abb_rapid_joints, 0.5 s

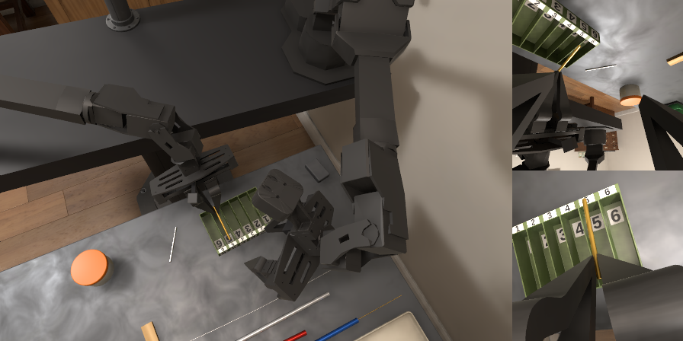R joints 65 54 45 -21 61 -114, 390 89 63, 43 19 -88, 13 -98 -14, 3. L joints 24 45 49 38 91 -118, 502 139 146, -32 -53 -78, 67 -71 21, 66. Camera 603 85 644, -41 16 -90, 32 95 3
T_ROB_R: MoveAbsJ [65.1,54.1,44.6,-21.0,61.4,-113.5], vmax, fine, tool0;
T_ROB_R: g_MoveTo 2.7;
T_ROB_L: MoveAbsJ [23.7,45.4,49.0,38.0,91.2,-118.1], vmax, fine, tool0;
T_ROB_L: g_MoveTo 65.7;

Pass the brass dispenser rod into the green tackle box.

T_ROB_R: MoveAbsJ [65.7,56.6,45.7,-22.8,58.2,-111.3], vmax, fine, tool0;
T_ROB_R: g_MoveTo 0.0;
